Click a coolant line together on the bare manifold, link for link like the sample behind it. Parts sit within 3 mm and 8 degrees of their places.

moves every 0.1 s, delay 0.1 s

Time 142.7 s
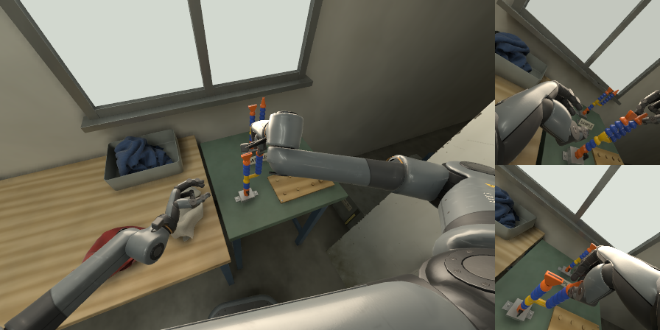C551 R509615362498599513476487596016t517528624i525560625m506563625r487541565e601578299 L463639335585518550551499414033t517478624i526428624m506429624r487460566e392603221 E490551

R500491499t500489500i501515500m500512500e502493502
R500482499t500493500r500500501
R500474500r500500501
R502470500
R509473500
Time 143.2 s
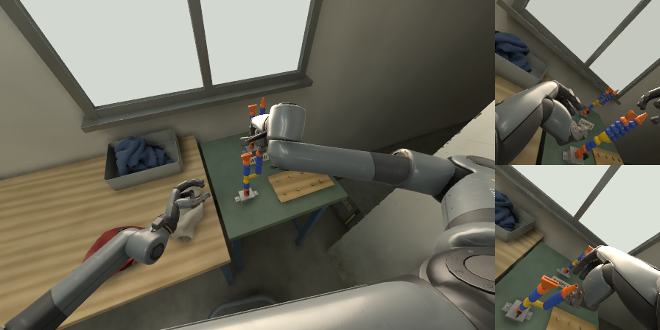C551 R509606362498599513476487596039t517519624i526575625m506574625r487541566e602573300 L463639335585518550551499414033t517478624i526428624m506429624r487460566e392603221 E490551

R520481502
R536490504
R549497505e532473468
R553500504
R549500504
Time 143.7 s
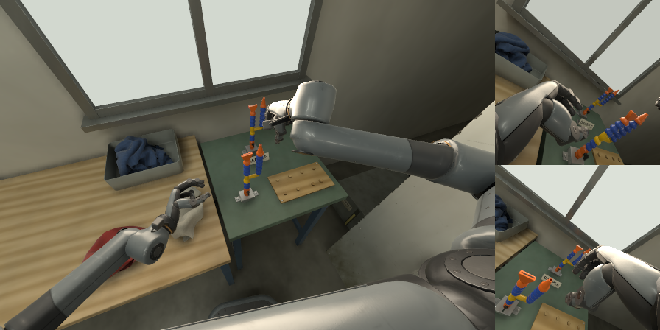C551 R527599363498599513476487596039t517519624i526575625m506575625r487541567e615561287 L463640335585518550551499414033t517478624i526428624m506429624r487460566e392603221 E490551

R537500503
R524500503
R512500502
hold
hold
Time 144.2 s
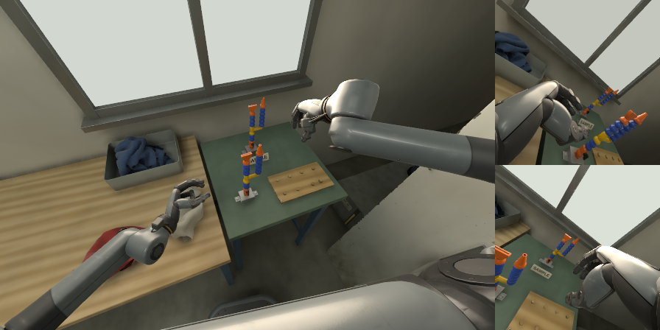C551 R542599365498599513476487596039t517519624i526575625m506575625r487541567e620552278 L463640335585518550551499414033t517478624i526428624m506429624r487460566e392603221 E490551

hold
hold
hold
hold
hold
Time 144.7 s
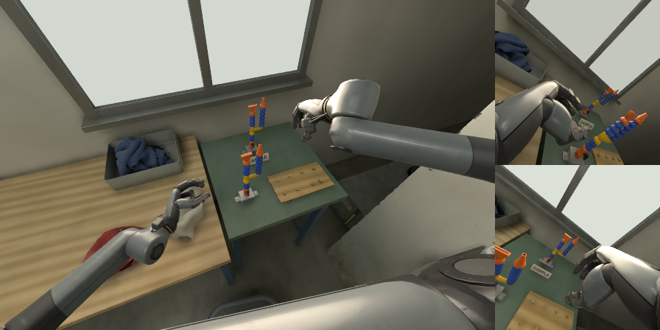C551 R542599365498599513476487596039t517519624i526575625m506575625r487541567e620552279 L463640335585518550551499414033t517478624i526428624m506429624r487460566e392603221 E490551

hold
hold
hold
hold
hold
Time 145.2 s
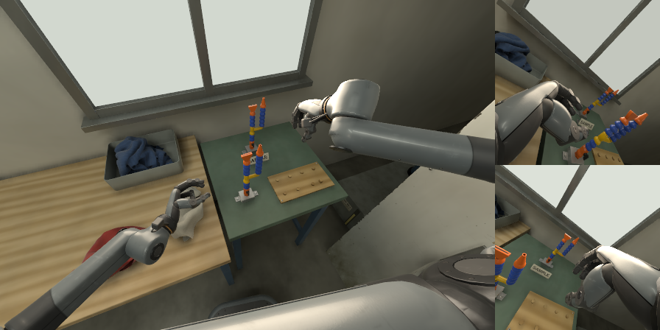C551 R542599365498599513476487596039t517519624i526575625m506575625r487541567e620552278 L463640335585518550551499414033t517478624i526428624m506429624r487460566e392603221 E490551

done
